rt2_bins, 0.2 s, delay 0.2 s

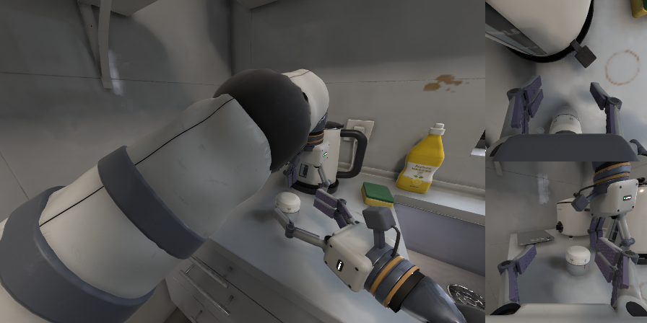R 462 107 90, 51 86 0, 86 -51 0, 101. L 609 127 55, 18 -4 -98, -24 -97 0, 84. Camera 166 52 307, 77 51 -39, 56 -83 0

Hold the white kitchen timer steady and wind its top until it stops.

0 125 114 130 128 128 123 41 117 131 128 130 134 128 40
